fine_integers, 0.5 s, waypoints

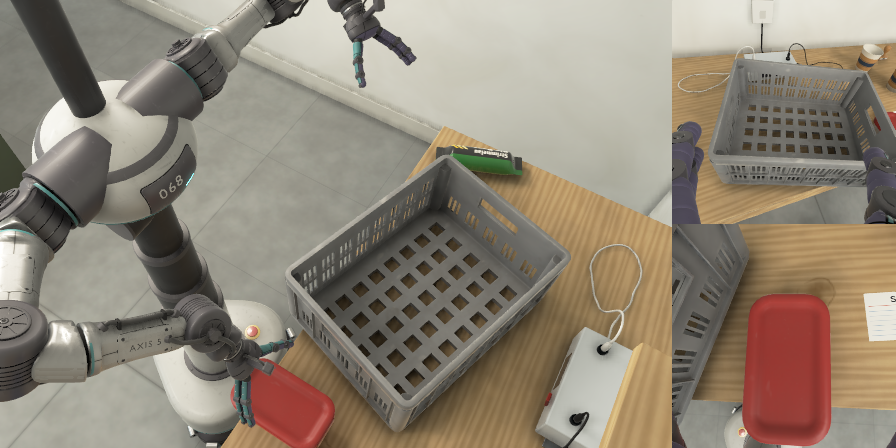R 402 -154 170, 50 8 -86, 11 -99 -3, 83, tips 0 -64 87, 8 63 88, -8 63 88. L 319 307 385, 79 -33 -52, -35 -94 6, 83, tips 0 50 96, 8 -49 97, -8 -49 97. Camera 613 -323 1016, -28 46 -84, 85 53 1
40210,-15401,17032,-29746,-1459,-8076,8320,0,-6427,8698,760,6326,8756,-760,6326,8756,31933,30692,38483,25235,-4159,14052,8320,0,5004,9598,760,-4936,9670,-760,-4936,9669

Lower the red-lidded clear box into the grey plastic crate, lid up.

40831,-15116,14513,-30439,-219,-7512,8320,0,-6416,8712,760,6355,8751,-760,6355,8751,31922,30704,38484,25226,-4159,14067,8320,0,5004,9598,760,-4936,9670,-760,-4936,9669
